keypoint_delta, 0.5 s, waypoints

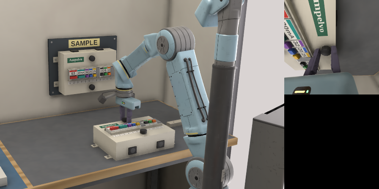R -53 535 1485, 0 100 0, -66 0 75, 29. Base. Camera 621, 1 28 96, 100 -4 0

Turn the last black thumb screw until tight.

R496500486515500548486500449 B500500500
